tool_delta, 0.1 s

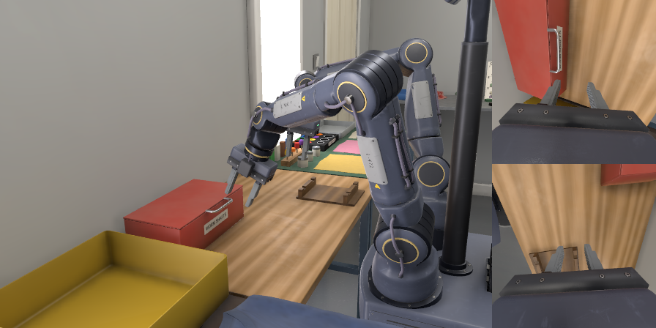R 144 378 1382, -12 99 7, -88 -14 45, 40. L -31 398 1084, -37 91 19, 81 42 -42, 52. Camera 560, -1 28 96, 100 4 0

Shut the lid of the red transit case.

R500500500 L486509484486500500506
